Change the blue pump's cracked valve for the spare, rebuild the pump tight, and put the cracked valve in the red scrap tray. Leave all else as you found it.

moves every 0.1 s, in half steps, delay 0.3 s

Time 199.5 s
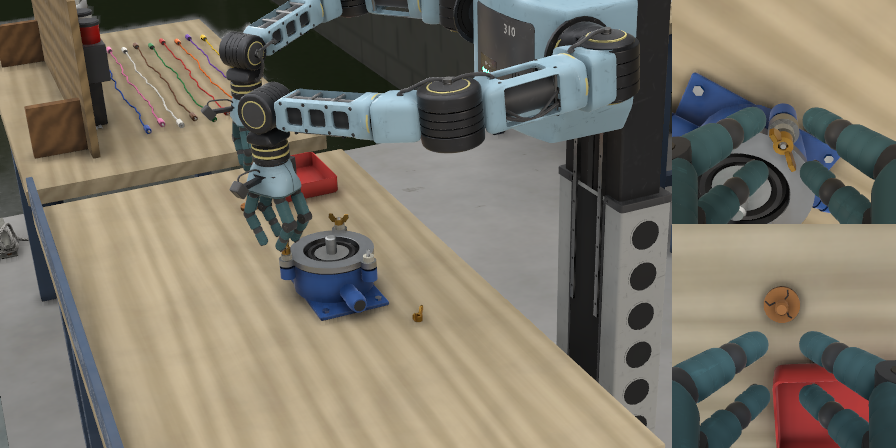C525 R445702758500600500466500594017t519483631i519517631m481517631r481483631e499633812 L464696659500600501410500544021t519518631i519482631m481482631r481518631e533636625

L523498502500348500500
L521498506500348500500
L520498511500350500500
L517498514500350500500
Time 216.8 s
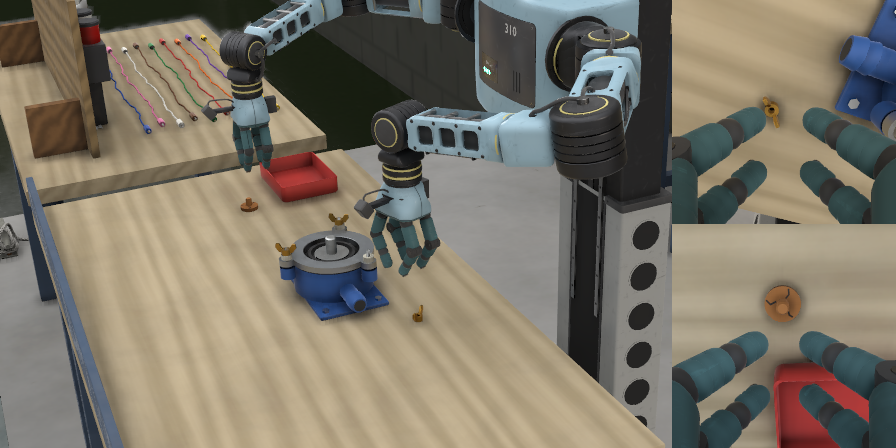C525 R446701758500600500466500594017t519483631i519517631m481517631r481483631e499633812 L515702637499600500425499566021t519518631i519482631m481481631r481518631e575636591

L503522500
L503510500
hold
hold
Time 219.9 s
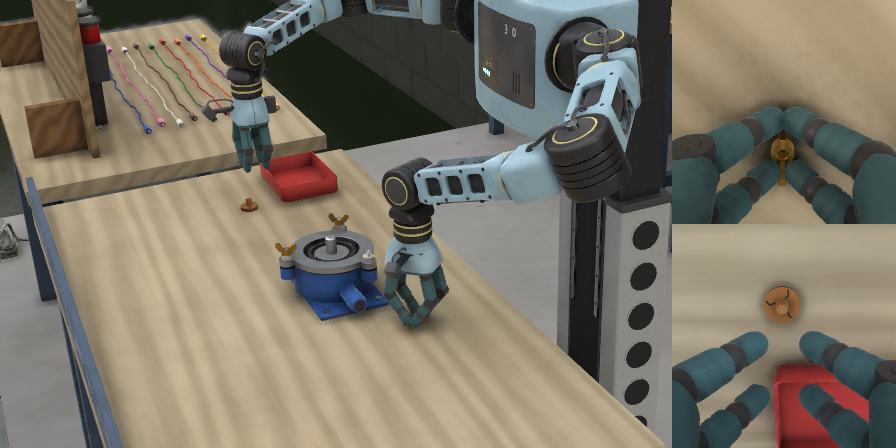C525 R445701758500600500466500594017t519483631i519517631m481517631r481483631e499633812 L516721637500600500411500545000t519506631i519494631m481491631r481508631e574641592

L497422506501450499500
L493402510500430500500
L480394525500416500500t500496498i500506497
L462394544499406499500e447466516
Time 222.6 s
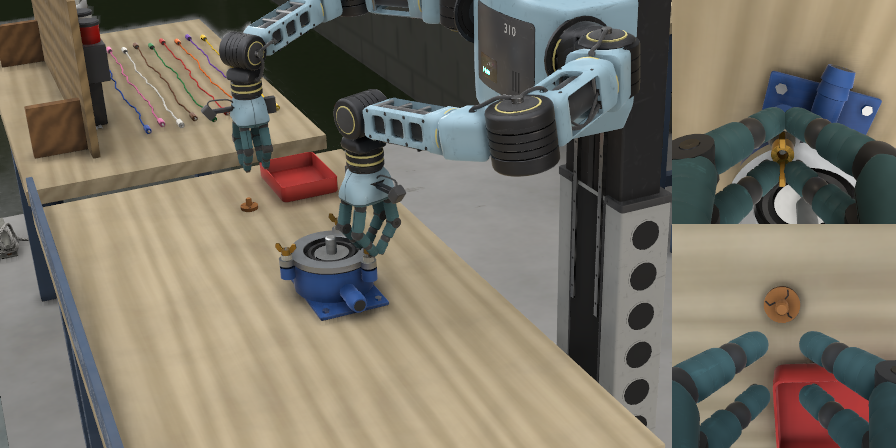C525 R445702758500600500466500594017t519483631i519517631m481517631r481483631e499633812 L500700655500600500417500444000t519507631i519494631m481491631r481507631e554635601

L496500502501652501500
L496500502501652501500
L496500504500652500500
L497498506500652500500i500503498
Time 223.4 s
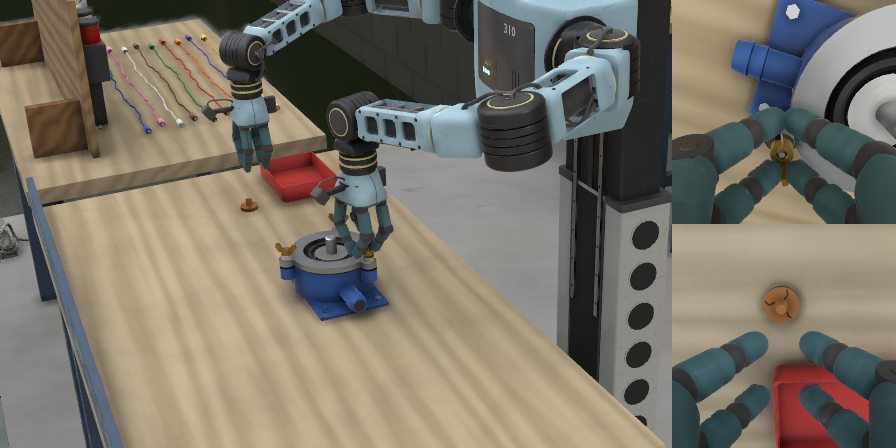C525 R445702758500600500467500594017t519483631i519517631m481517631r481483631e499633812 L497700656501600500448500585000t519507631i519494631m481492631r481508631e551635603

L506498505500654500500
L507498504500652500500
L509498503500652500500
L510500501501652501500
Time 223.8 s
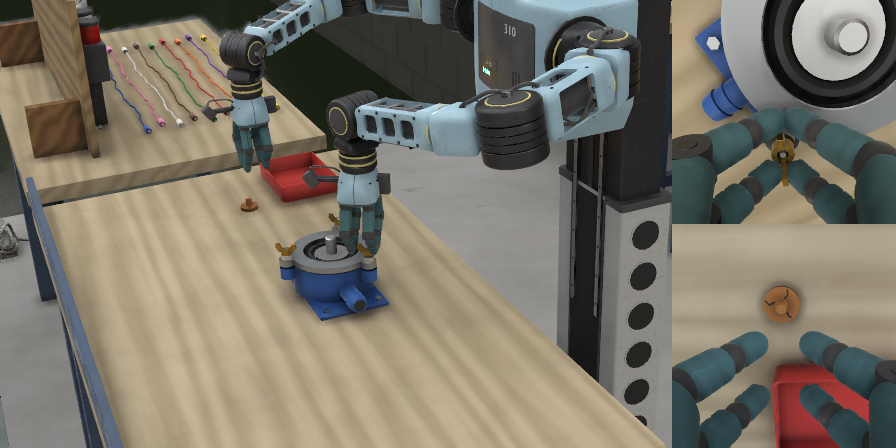C525 R445702758500600500466500594017t519483631i519517631m481517631r481483631e499633812 L497700658500600500534500594000t519507631i519493631m481492631r481508632e551634603

L510500501501652501500
L510498498501652501500
L511498497500652500500e501490499
L510498495500646500500
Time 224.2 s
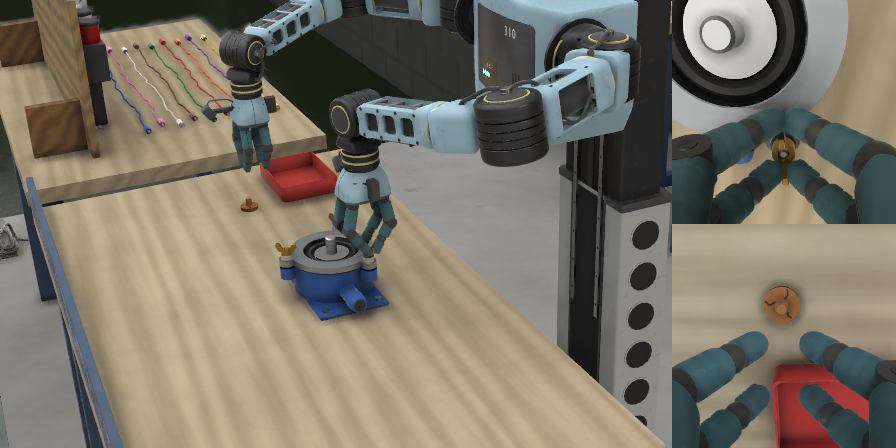C525 R445701758500600500466500594017t519483631i519517631m481517631r481483631e499634812 L499700659500600500597500523000t519507631i519493631m481492631r481509632e551633603

L507500496500604500500
L503500497500556500500
hold
hold
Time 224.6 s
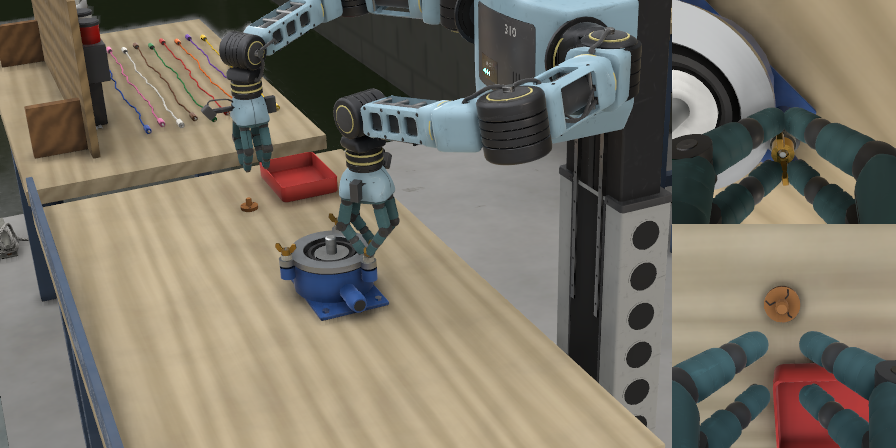C525 R445701758500600500466500594017t519483631i519517631m481517631r481483631e499633812 L500700658501600500583500444000t519507631i519493631m481492631r481509632e551632603

hold
hold
L501498499t500500499i500502499m500503499r500494498
Lt500506500i500495500m500498500r500500499
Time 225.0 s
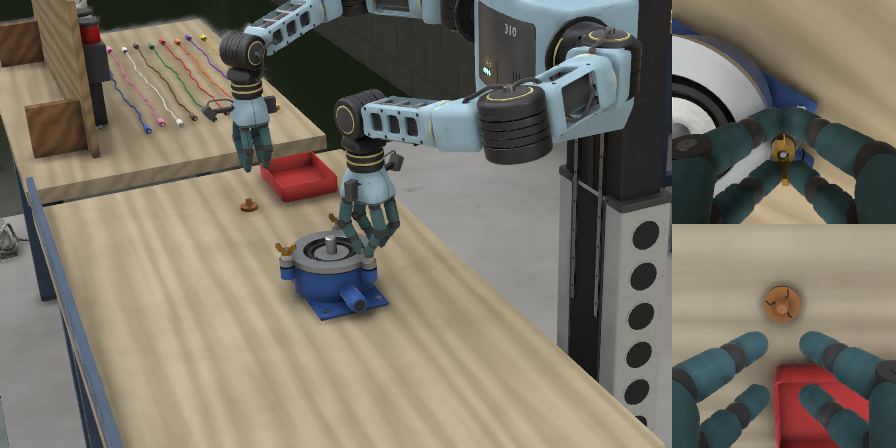C525 R445701758500600500466500594017t519483631i519517631m481517631r481483631e499633812 L500700658501600500578499437000t519507631i519493631m481492631r481509632e551632603

Lt500512500i500488500m500492500r500507499
Lt500513500i500486500m500490500r500509499
L501498499t500508500i500490500r500509499
Li500496500r500505500
L501494499499474501500
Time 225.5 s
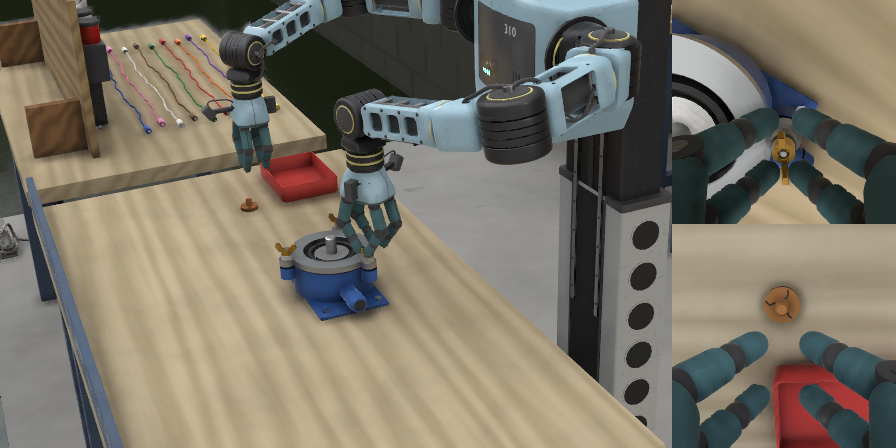C525 R445702758500600500466500594017t519483631i519517631m481517631r481483631e499633812 L500700658501600500578499438012t519515631i519487631m481488631r481512631e551632603

L499486501499428501500t500499500
L496480502500386500500
L493476502500362500500i500501500
L494480500500354500500
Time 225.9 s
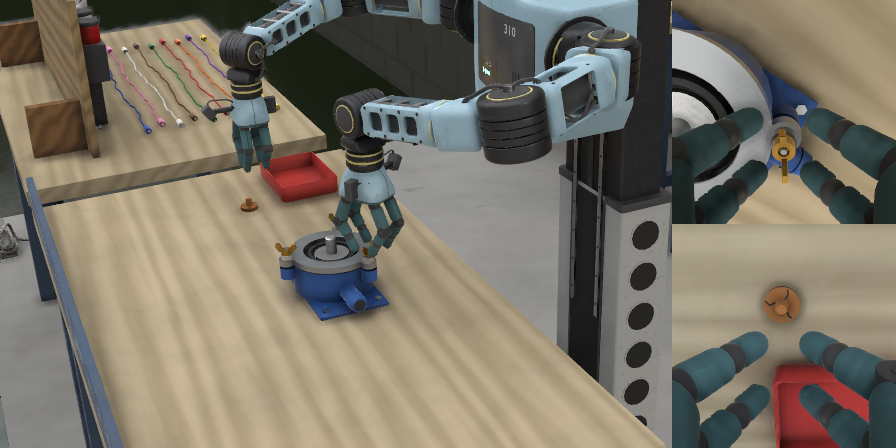C525 R445701758500600500466500594017t519483631i519517631m481517631r481483631e499633812 L500700658500600499586499449024t519520631i519480631m481482631r481518631e551632603

L494486500500352500500t500499500
L493492499500352500500i500501500e499496504
L493496496500352500500e496496502
L493498493499352501500e499498501
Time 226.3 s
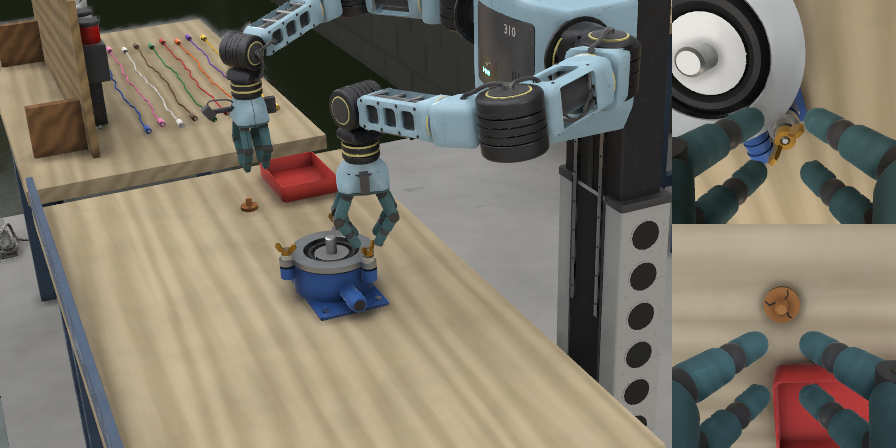C525 R445702758500600500466500594017t519483631i519517631m481517631r481483631e499633812 L498696658501600500596499529022t519519631i519481631m481482631r481518631e551632603

L494500492499352501500e499500501
L497500489499352501500e500502500
L497498486500352500500e504502496
L501498484500352500500e507500496
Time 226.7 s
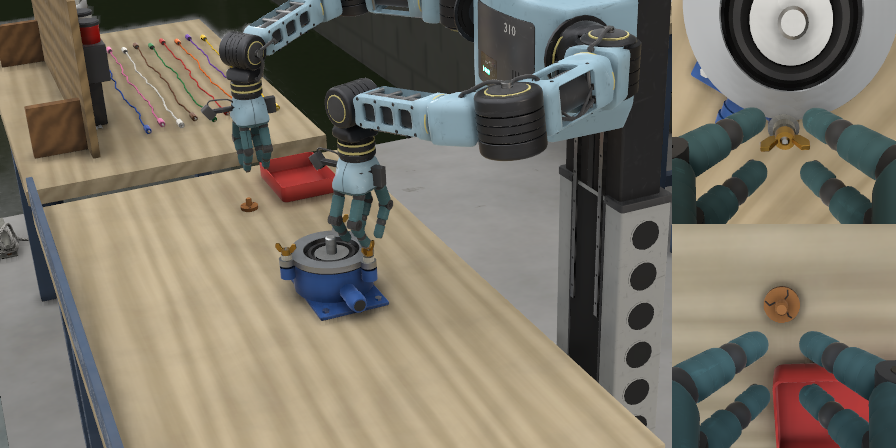C525 R445702758500600500466500594017t519483631i519517631m481517631r481483631e499633812 L497696658500600500540500592020t519518631i519482631m481482631r481518631e550631604

L504500484500352500500e510498493
L509500484500352500500
L512500484500352500500
L515498487500352500500
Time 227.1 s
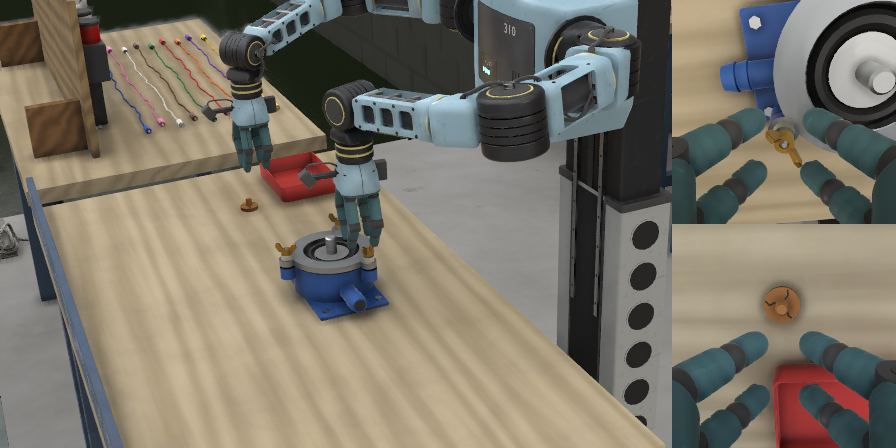C525 R445702758500600500466500594017t519483631i519517631m481517631r481483631e499633812 L496696655500600500456500590020t519518631i519482631m481482631r481518631e551631603

L517500491500352500500
L520498494499352499500
L521500498499352499500
L523500502499352499500e505498494
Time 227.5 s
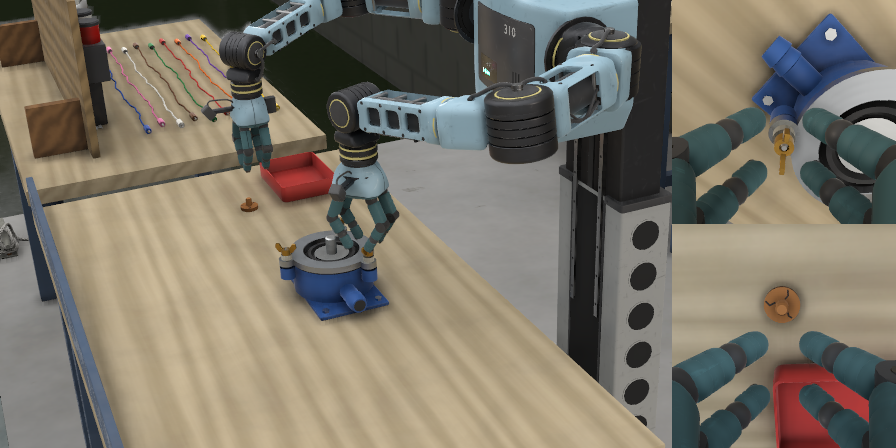C525 R445701758500600500466500594017t519483631i519517631m481517631r481483631e499633812 L498696653500600501406500535020t519518631i519482631m481482631r481518631e553631601

L521500506500352500500e504498496
L520498511500352500500e503496500
L519500515500352500500e497502500
L515504519500352500500e493504504
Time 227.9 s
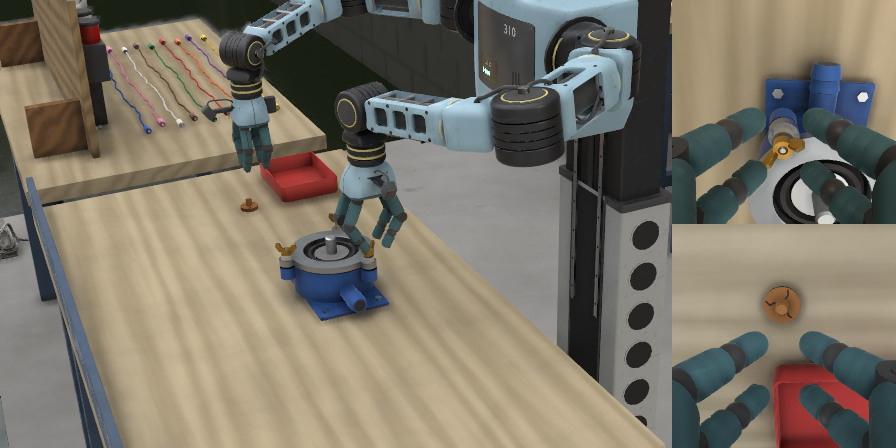C525 R445701758500600500466500594017t519483631i519517631m481517631r481483631e499633812 L501696653500600500412500452020t519518631i519482631m481482631r481518631e555632600

L508512521500350500500e487506507
L505518518500376500500
L503522511501422499500
L503518500501492499500
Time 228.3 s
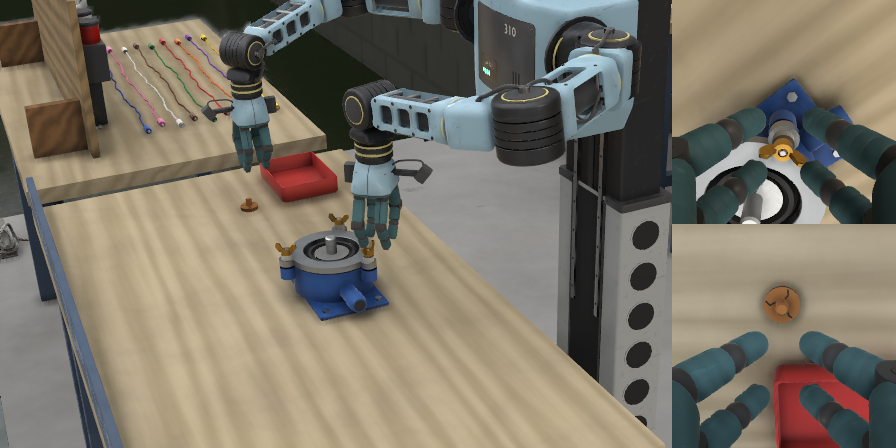C525 R445702758500600500466500594017t519483631i519517631m481517631r481483631e499633812 L503697656500600499491499400020t519518631i519482631m481482631r481518631e555632600

L502512489501564501500
L501506482501614501500
L499502477501640501500
L494500478500648500500
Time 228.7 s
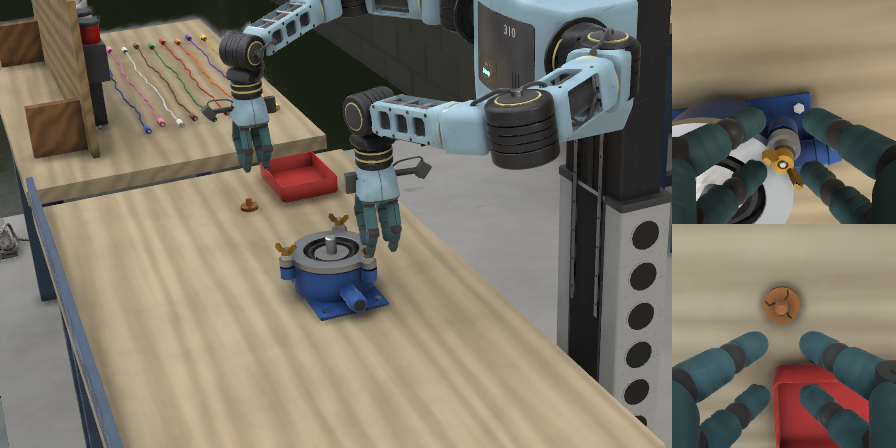C525 R445702758500600500466500594017t519483631i519517631m481517631r481483631e499633812 L503700657500600500511500401020t519518631i519482631m481482631r481518631e554634601

L489500479500650500500r500499500e501492499
L485500483499650501500m500501500e493488504
L481500488499650501500
L480500492499650501500
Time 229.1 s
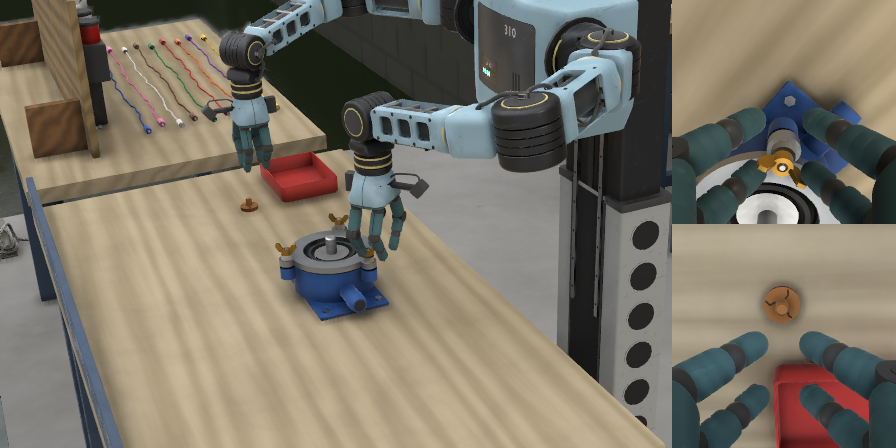C525 R445702758500600500466500594017t519483631i519517631m481517631r481483631e499633812 L502700654500600500434500425020t519518631i519482631m481481631r481519631e556634600

L479498496500650500500m500501500
L480500501500648500500
L480500506501648501500r500499500
L483500512501650501500
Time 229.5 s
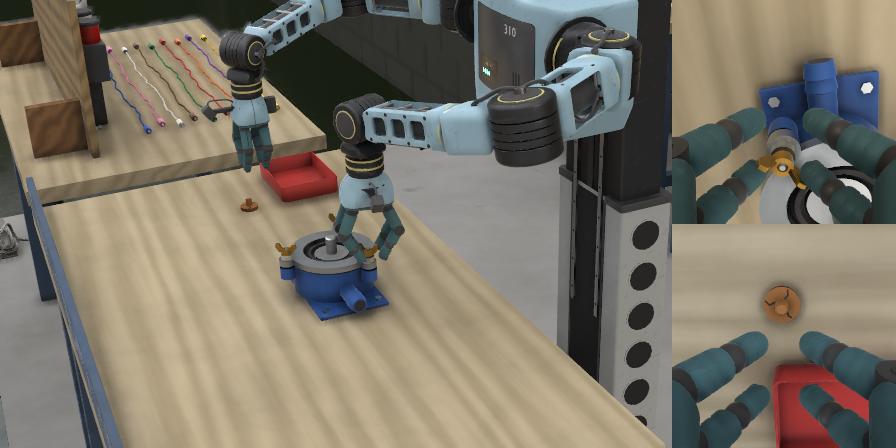C525 R445702758500600500466500594017t519483631i519517631m481517631r481483631e499633812 L499700652500600500400500503020t519518631i519482631m481481631r481518631e554632601

L486500515501650501500e481496515
L491500519500650503500
L495500520501650501500m500501500
L499500521501650501500
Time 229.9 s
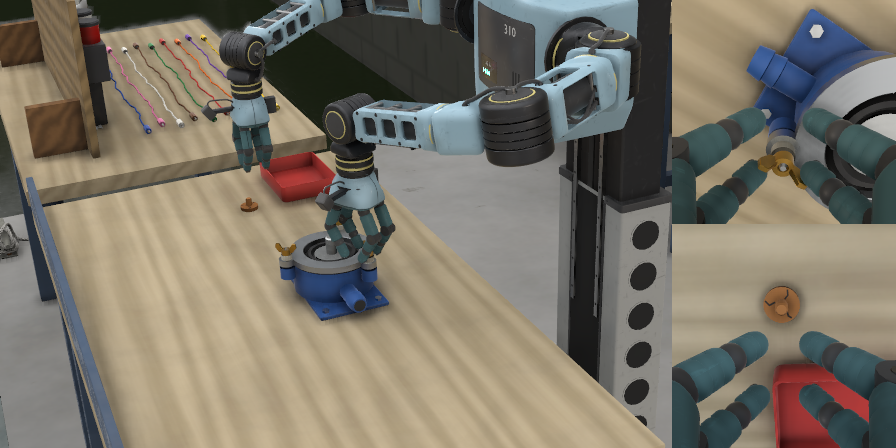C525 R445701758500600500466500594017t519483631i519517631m481517631r481483631e499633812 L495700654501600500438500578020t519518631i519482631m481482631r481518631e551633603

L504500523500650500500
L509500522501648501500
L515500519501648501500
L519500515501650501500r500498500e497496500
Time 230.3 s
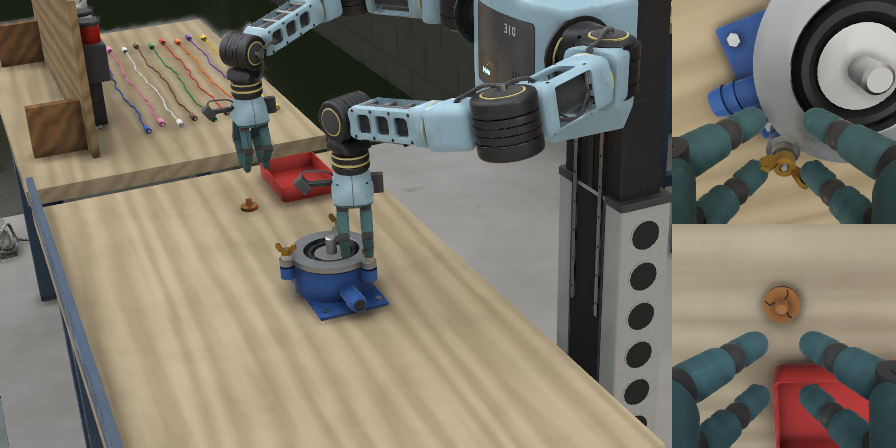C525 R445702758500600500466500594017t519483631i519517631m481517631r481483631e499633812 L494700658500600500520500598020t519518631i519482631m481482631r481519631e549632605

L522500512500650500500e500492500
L523498508500650500500
L526498502500648500500
L525500496500650500500r500498499
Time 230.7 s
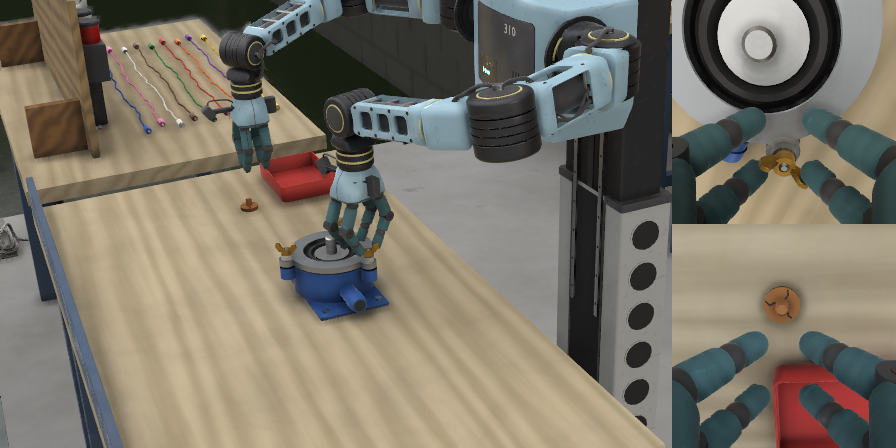C525 R445702758500600500466500594017t519483631i519517631m481517631r481483631e499633812 L496700661500600500582500557020t519518631i519482631m481482631r481519631e548632605

L525500494500650500500m500500499
L521500492500624500500
L513500493501576499500
hold
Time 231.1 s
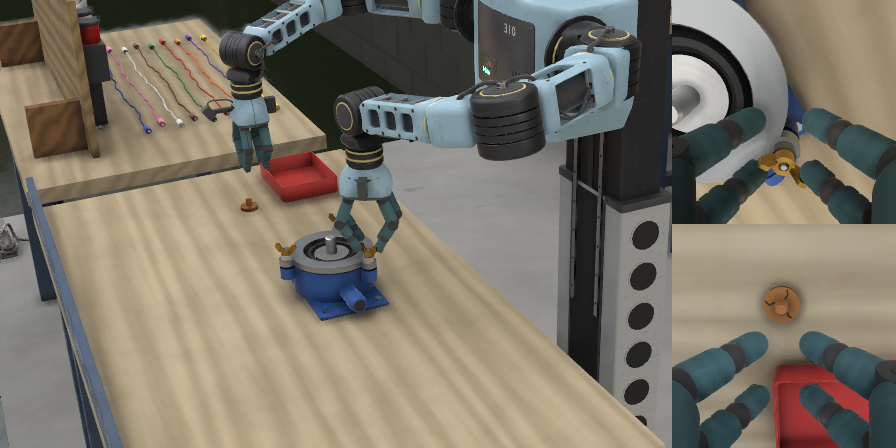C525 R445702758500600500466500594017t519483631i519517631m481517631r481483631e499633812 L501700661500600500593500463020t519518631i519482631m481482631r481518631e550631604

L504498498500510500500m500501500
L503498500
hold
L500498500500492500500m500502500
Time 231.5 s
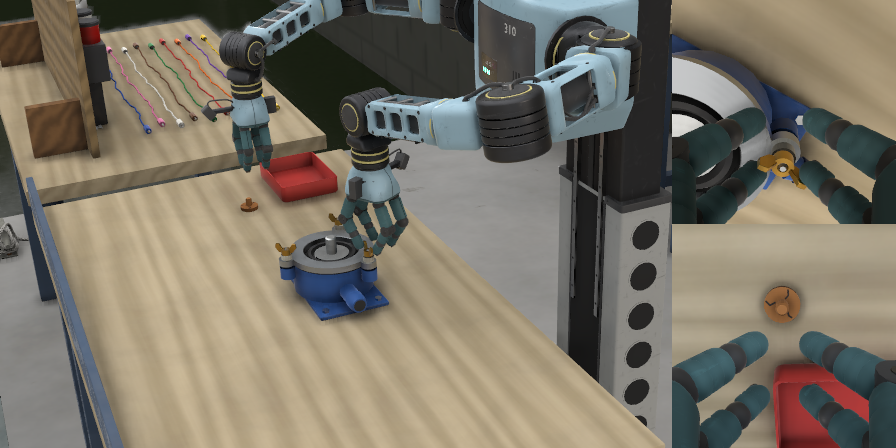C525 R445702758500600500466500594017t519483631i519517631m481517631r481483631e499633812 L502700660500600500576500435020t519518631i519482631m481481631r481518631e551632603

L494490503500450500500
L487484507500402500500e489492509
L482478508500366500500m500501500e486488512
L480480503500352500500m500499500r500501500e486490512
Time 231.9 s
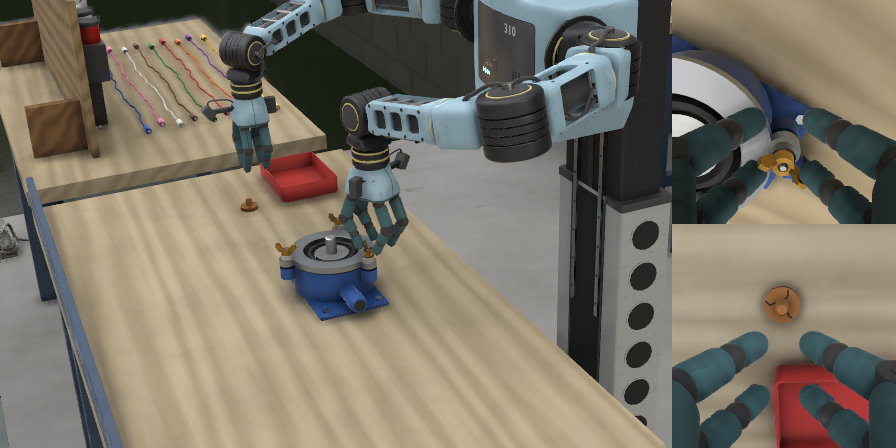C525 R445701758500600500466500594017t519483631i519517631m481517631r481483631e499633812 L502700660500600500580500440020t519518631i519482631m481482631r481518631e551632603

L479484496500348500500e489496509
Re497500497 L480488492500346500500e493496507
L481494488500346500500
L485498483499346501500
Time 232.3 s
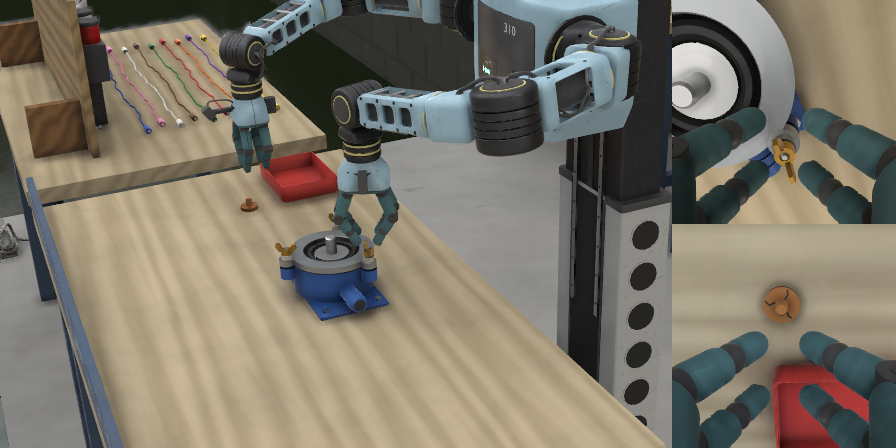C525 R445702758500600500466500594017t519483631i519517631m481517631r481483631e499633812 L498697661501600500599499517020t519518631i519482631m481482631r481518631e549630605

L488496481499346501500
L494498478499346501500
L499500475500346500500
L505500474500348500500e514496488
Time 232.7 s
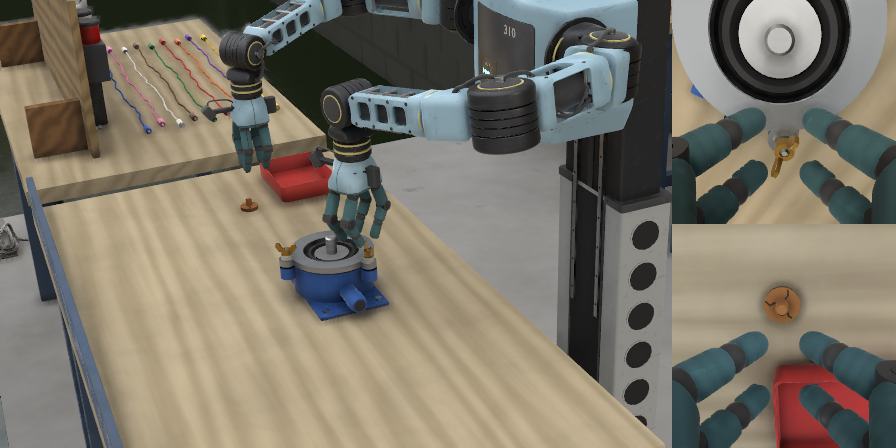C525 R445702758500600500466500594017t519483631i519517631m481517631r481483631e499633812 L495696659501600500548500588020t519518631i519482631m481482631r481518631e548630605

L509500476500348500500
L513500477499346501500
L518508481499346501500
L521516487500354500500
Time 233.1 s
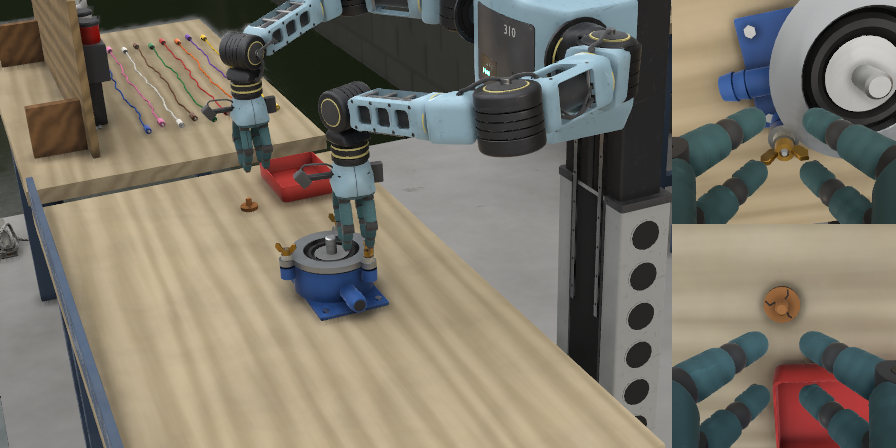C525 R445701758500600500466500594017t519483631i519517631m481517631r481483631e499632812 L495696655500600500462500592020t519518631i519482631m481482631r481518631e551630603

L517522491500396500500
L510522495500452500500
L499516501500532500500
L489508509500594500500e483500512
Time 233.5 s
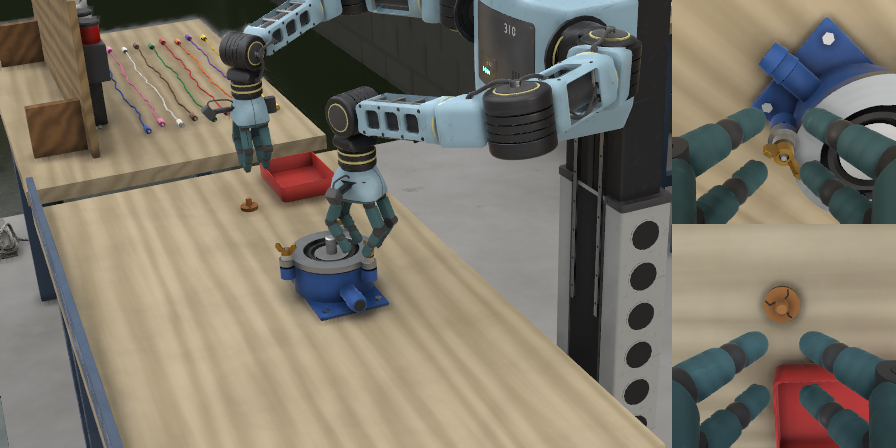C525 R445702758500600500466500594017t519483631i519517631m481517631r481483631e499632812 L497698652500600500408500540020t519518631i519482631m481482631r481518631e553630602

L485502513500634500500e478498515
L486500517500648500500e481494518
L489500520500652500500
L494498521501654501500
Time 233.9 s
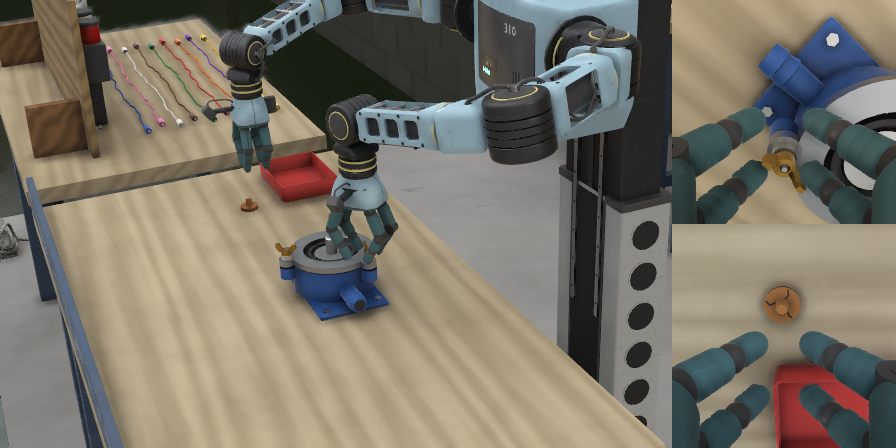C525 R445701758500600500466500594017t519483631i519517631m481517631r481483631e499632812 L496700653500600500417500556020t519518631i519482631m481482631r481518631e553632602

L501498523501654501500
L506500522501654501500
L512500522501654501500m500501500
L516500521500654500500e495496506
